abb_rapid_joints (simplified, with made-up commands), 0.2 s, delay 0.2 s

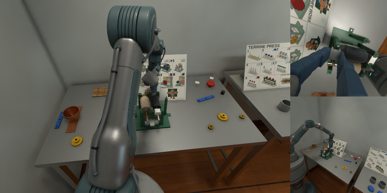R joints 18 39 86 -1 62 -108, 584 -189 154, -14 3 -99, -99 0 14, 24. Torso joints 192. Base. Camera -79 -86 713, 74 -6 -67, -10 -100 -2
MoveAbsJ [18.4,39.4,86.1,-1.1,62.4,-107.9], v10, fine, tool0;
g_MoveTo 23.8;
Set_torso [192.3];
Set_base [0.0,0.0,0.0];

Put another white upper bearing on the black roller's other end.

MoveAbsJ [18.5,39.7,86.2,-1.1,62.0,-108.0], v20, fine, tool0;
g_MoveTo 0.0;
